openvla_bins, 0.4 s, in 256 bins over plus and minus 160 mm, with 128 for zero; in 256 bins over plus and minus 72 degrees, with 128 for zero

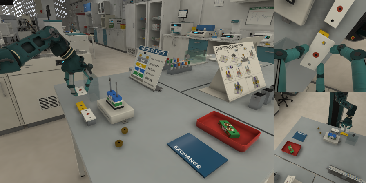R -268 -5 714, 0 91 41, -85 21 -48, 49, tips 0 -36 152, 27 16 152, -27 15 151. Base. Camera 385, 0 -91 -41

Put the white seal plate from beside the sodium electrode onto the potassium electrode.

182 95 101 128 128 128 59 128 128 128 129 127 127 127 127 127 128 128 128
